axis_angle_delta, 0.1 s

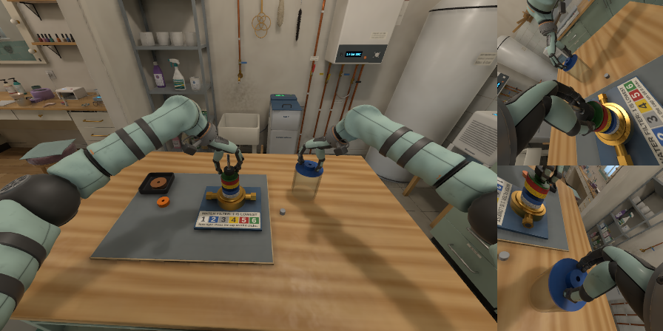R 655 -184 128, 0 0 -100, 71 71 0, 45, tips 13 12 105, 18 69 105, 4 70 105. L 597 74 150, 0 2 -100, -33 94 1, 35, tips 12 -15 105, 18 -63 106, 3 -62 105. Base. Head 1 28. Camera 158 3 487, 81 2 -59, 2 -100 0

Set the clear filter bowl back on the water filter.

right position: 0.0 -0.1 0.0; gripper: 4.3; thumb: 0.0 -0.3 0.0; index: 0.0 0.1 0.0; middle: -0.1 0.0 0.0
left position: -0.1 0.0 0.1; rotation: -0.02 -0.02 1.00 26.5; gripper: 3.9; thumb: 0.1 0.2 0.0; index: 0.0 -0.2 0.0; middle: 0.0 -0.2 0.0
base: 0.0 0.0 0.0
